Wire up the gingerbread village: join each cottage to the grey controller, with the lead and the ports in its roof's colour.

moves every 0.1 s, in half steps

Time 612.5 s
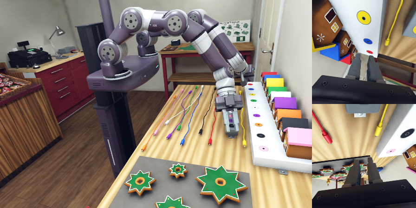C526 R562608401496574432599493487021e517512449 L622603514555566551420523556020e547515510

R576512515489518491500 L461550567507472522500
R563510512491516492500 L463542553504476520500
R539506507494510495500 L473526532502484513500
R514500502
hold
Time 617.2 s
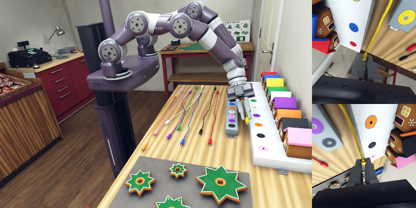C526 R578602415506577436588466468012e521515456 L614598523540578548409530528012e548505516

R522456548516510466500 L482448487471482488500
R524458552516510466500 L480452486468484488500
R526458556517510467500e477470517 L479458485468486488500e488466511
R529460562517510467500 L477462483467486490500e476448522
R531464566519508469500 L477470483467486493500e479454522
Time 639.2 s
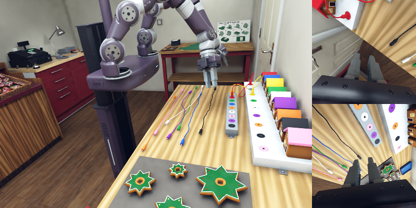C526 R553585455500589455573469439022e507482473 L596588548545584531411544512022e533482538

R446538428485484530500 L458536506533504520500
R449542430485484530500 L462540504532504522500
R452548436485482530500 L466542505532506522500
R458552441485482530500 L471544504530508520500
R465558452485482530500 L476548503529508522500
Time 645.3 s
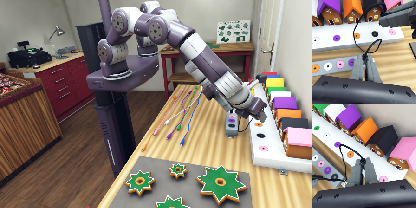C526 R586599404564572528545495411012e504514421 L568600429557573462441504419012e510511497

R499558504516506503500 L499560502484490497500
R497550503 L497552503
R497530503 L497530503
R499510502 L497510503
R500498503500500500500
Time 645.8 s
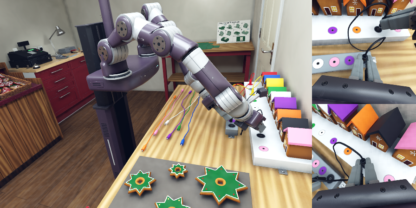C526 R586608404564571530543500410012e506523419 L568610429558571460443500418012e509523499

hold
hold
R497498503e501500498 Le498510506
hold
R500500503 L502502501
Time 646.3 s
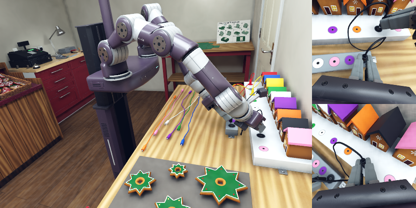C526 R586608404564571531543500410012e506523419 L568610429558571460443500418012e508525499

R504508501500500497500 L505506497
R506518500 L505514494
R503518500 L504516495
R499516502497500500500 L499518502
R496518502496500502500 L498518506500500503500
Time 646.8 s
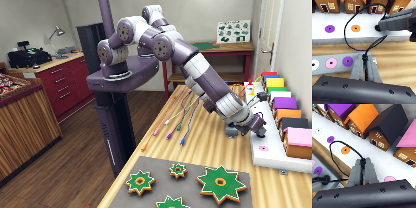C526 R587612404565570530543499410012e507527418 L569613428559570460444500417012e509528498

R496524502496500505500 L495526506502500504500
R494530500499500507500 L495532506505500507500
R493528499499500507500 L494534508
L495526506
hold
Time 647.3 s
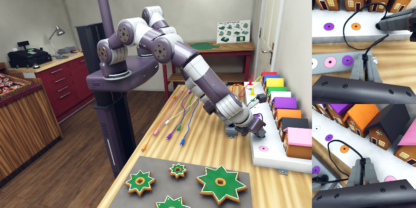C526 R587614404564571530544498410012e507530418 L569615428558571460444500417012e510530497

hold
R496512502500502503500 L498512506503502503500
R499500502502500501510 L500502503500502500510
R500498503502500501500 L500498503
R500494503
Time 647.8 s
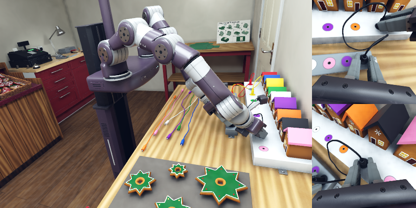C526 R588614403564570531543500410022e507530418 L569615427558570459443500418022e509530498

hold
R493488505 L494490508
R486460498496500499500 L485462514504502501500
R475434489491498498500 L479432519510506501500
R474428491480494496500 L477424520518512500500
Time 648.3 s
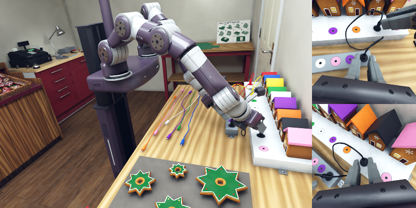C526 R584605402565571528544495410022e505522419 L566606430557573461441503420022e508522499

R478438495470492495500 L482436518526518501500
R481446497467494496500 L487446521533522502500
R483448499466494497500 L491448523534522503500
R479448500463496500500 L489450528534522503500
R473450504462498502500 L488452532534522503500
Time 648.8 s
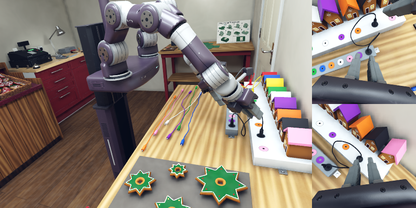C526 R579592401566575508547467418022e498505426 L563592435550582473427523436022e510500496

R464452509463500503500 L488454542534522503500
R457456513465502507500 L488458548533520504500
R449464517466502513500 L486464556535520506500
R442470519466504515500 L485468564535520506500
R432478524469504518500 L485472574535520506500
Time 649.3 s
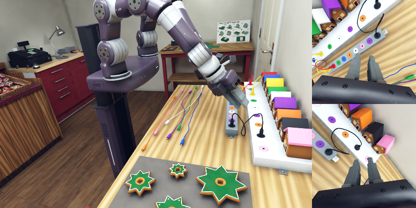C526 R567582404560578483549447431022e489491439 L560583449543590490416536460022e510487499

R424484527472504523500 L484478584535518506500
R416492531475506526500 L483484594536518507500
R415500532477506527500 L481490602536518507500
R412508533480504530500 L479496611535518509500
R408514534481504534500 L480500619535518509500
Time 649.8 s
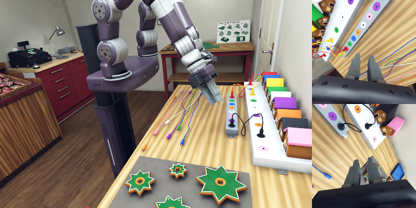C526 R545581412540584464560446440022e486476447 L556581474538592511409540486022e508478507

R409518536483504535500 L478506621535516509500
R410524534483502535500 L478510621532516509500
R412528533486502535500 L477514620531516510500
R413530531486502535500 L477518620531516510500
R420532529487502536500 L477524617529514509500
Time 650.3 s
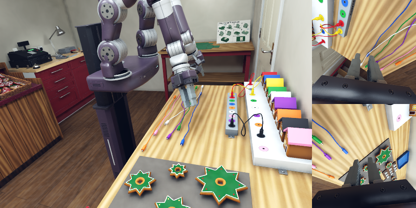C526 R523588420513586451573459446022e491473453 L550585504534589530406533510022e508475514

R426536529487500536500 L478528615529514509500
R430540527490500536500 L479532614531516510500
R437540525490498536500 L479536611531516510500
R442544522490498536500 L479544608531516510500
R449546520491498535500 L481550602532518512500
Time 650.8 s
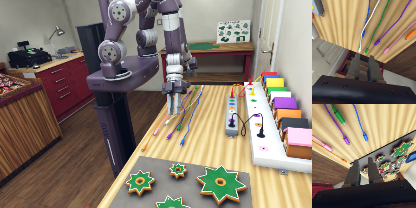C526 R507599426486581443584480450022e503482459 L545595532532582548406519530022e514480516

R460548516491496535500 L482556589534518513500
R468550512493494533500 L485560574531520513500
R481548507492496530500 L490558549528518511500
R489540504495496525500 L494552526523514509500
R493522502497498513500 L494532510513508506500
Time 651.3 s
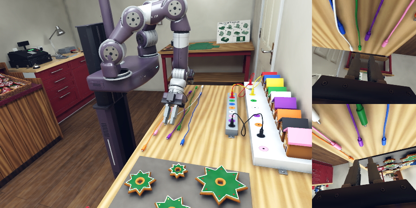C526 R501611428468571437589500454022e517499464 L543610546532571563411500545022e523499510

hold
R499498502500500500500 L496498502500502500500
R499498502
hold
hold
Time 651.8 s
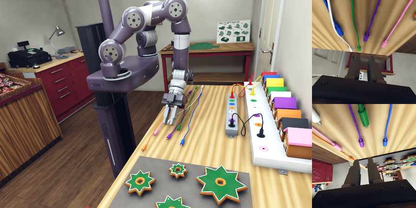C526 R501611428467571437589500454022e518501465 L543610546533571563411500546022e524501509

hold
R499498502 L500500500
R499498502 L500500500
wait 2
R498532499 L495532493500504500500
R497564497 L492562488498510499500
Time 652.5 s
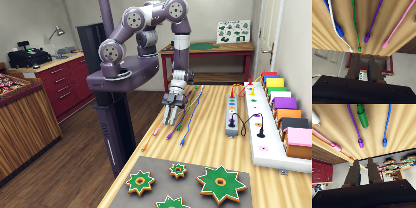C526 R502613428467571437589500454022e519503465 L543613545533571562412500547022e524503508

R497568497 L494566492
R497548500 L498548496
R497528503 L497530500
R497516503 L496516502
hold
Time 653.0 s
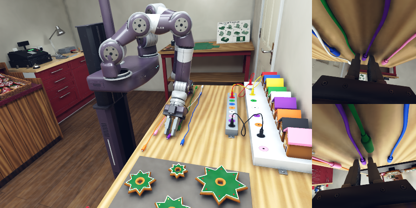C526 R501625428467570437589500454022e522515465 L543624544536571561413500550022e525515504

R499502502
hold
R499502502501500498478 L500500500500500500478
hold
hold
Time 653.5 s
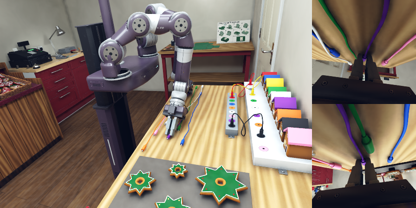C526 R501625428468571437589499454012e522515465 L543625544536571561413500550012e525515504

hold
hold
hold
hold
hold
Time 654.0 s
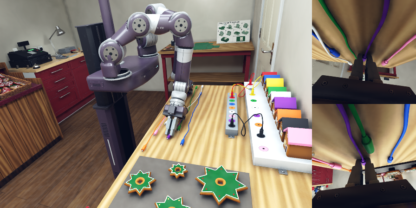C526 R501625428468571437589500454012e522515465 L543625544536571561414500550012e525515504

hold
hold
R507470501505502494500 L505468488493498496500
R514440502508504488500 L514438475484496494500
R519428503511508478500 L517430467475492492500
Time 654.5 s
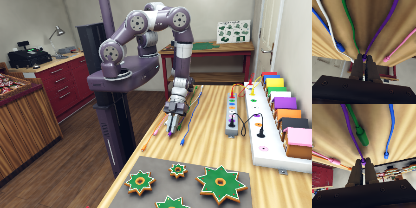C526 R503619428470574440588497453012e520507463 L544619541536574557413505549012e524507506

R519438503512510474500 L517440467471490491500
R523446504516512472500 L520446462468490488500
R526448504516512472500 L524450457465492489500
R530450505518510470500 L527452452464492490500
R533452504518510470500 L530454449465492491500
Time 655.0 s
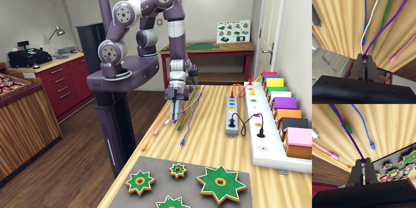C526 R510605429486587453581483443012e507486457 L550604531540584536411526538012e518488517

R535454506516510472500 L532454444465492491500
R539456507516510472500 L536456436464492490500
R544458506519510472500 L537458432462492492500
R547460506519510472500 L540460429463494494500
R549462507519510472500 L544464424463496494500
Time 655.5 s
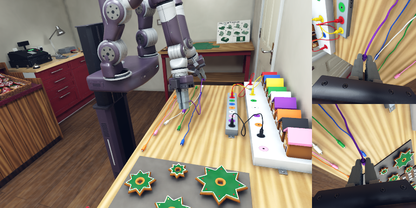C526 R521594430506595468569473433012e495474453 L560593514544589511411541520012e513478525

R550466509519512472500 L546466418463496494500
R553470509519512472500 L548470412461494496500
R558472510519510472500 L552474408461494496500
R560476509521510473500 L555480405462496499500
R563480509521512473500 L555484402463496500500
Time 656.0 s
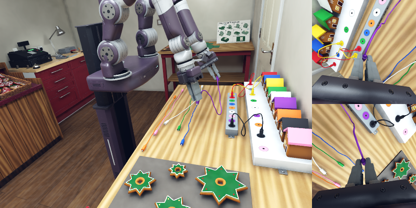C526 R536586433527595483555470422012e490470451 L573586491546587484412547501012e515479525

R565488510521512473500 L556492401463496503500
R567492510521512473500 L554496399465496504500
R567496510522512474500 L555500402465494507500
R569500512524512475500 L555500402465494510500
R569504512524514475500 L555504402466492513500
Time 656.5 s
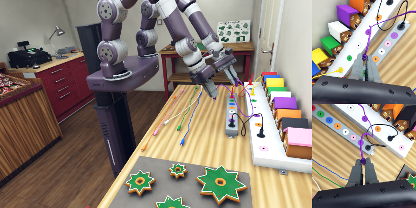C526 R554585435547588497539476411012e491475448 L587585465543581460410539483012e525488517

R566508512524516475500 L552510405467492514500
R562516511524516478500 L547518411467490517500
R555526510524518478500 L541524424469488518500
R543542511523520480500 L532534441472486521500
R530554508521520481500 L522544456473486522500
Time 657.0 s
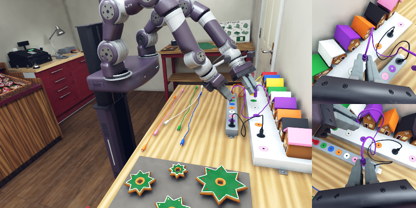C526 R570591437563577506521491403012e497488446 L599591444535575443407517467012e538501508

R516570506519518484500 L509556474476486522500
R505578504515516489500 L501564490482486518500
R497572503508510494500 L497562500490490512500
R495556503 L497554503
R495532503 L497534503
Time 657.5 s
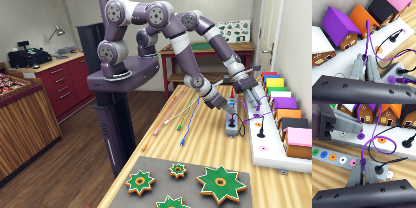C526 R572609438571570507510500400012e503505443 L601606440530571436410500457012e543517507

hold
hold
hold
hold
R499500502
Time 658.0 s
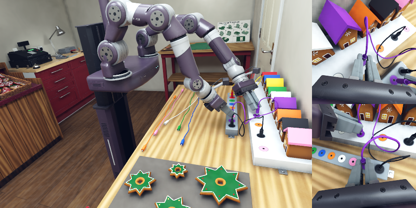C526 R572610438570571507510500400012e503506443 L601607440530571436410500457012e543518507

L497500503
R497500503 L496498505
hold
hold
hold
R500504500 L499504504
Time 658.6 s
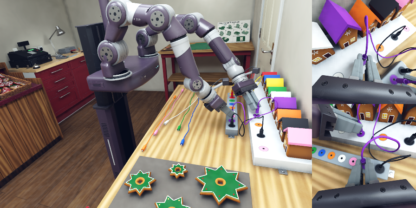C526 R572610438570571507510500400012e503506444 L600607441530571436410500457012e543518507

R500512500498500499500 L499510507
R500516500 L500514506
R499516502 L499516504
R496518502499500502500 L497518503502500501500
R494522500499500504500 L496524505504500501500
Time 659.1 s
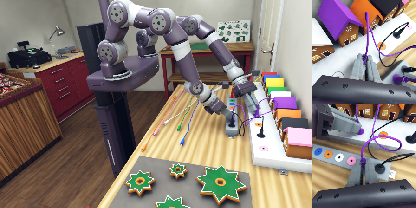C526 R572614438571570506510499400012e505510443 L601610441530571436410500457012e543521507

R493528499499500507500 L495530506506500502500
R492532501499500510500 L495532506507500504500
L495530506
L495530506
R494524500
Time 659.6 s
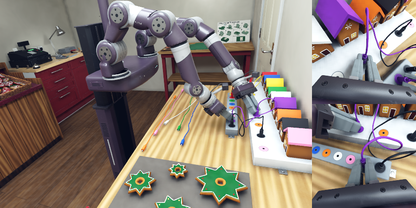C526 R572616438571571506510499400012e506512443 L601612441530571437410500457012e544523507

hold
R494522500 L495522506
R496510502499500504500 L496512505502498501500
R499500502500500500510 L499502502500498500510
R499498502 L499500502500500500500
